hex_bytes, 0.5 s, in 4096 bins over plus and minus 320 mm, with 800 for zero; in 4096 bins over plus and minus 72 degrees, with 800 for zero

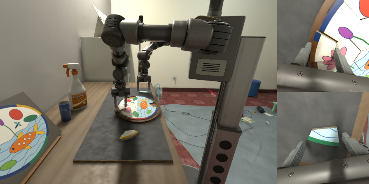R 54 400 1180, 0 100 0, 96 0 28, 89. L -104 394 826, 0 100 0, 96 0 29, 53. Camera 449, 1 34 94, 100 -2 0

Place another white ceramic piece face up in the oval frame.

8007FB85C80080080057380182483980080080061C
